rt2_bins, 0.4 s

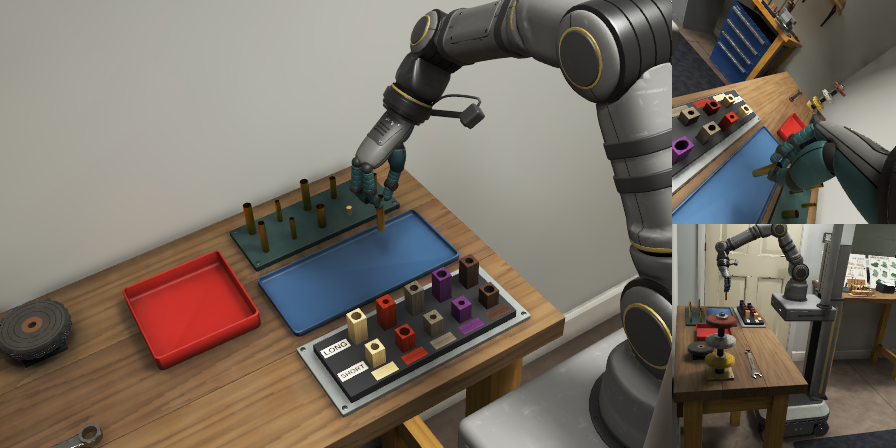R 478 88 963, 2 2 -100, -3 100 2, 5, tips 13 29 105, 20 47 105, 6 47 105. Base. Camera -251 511 1673, 67 -33 -67, -50 -86 -8

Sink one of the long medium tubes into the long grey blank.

0 71 137 122 129 127 159 252 128 128 128 128 128 128 128 128 128 128 128 128
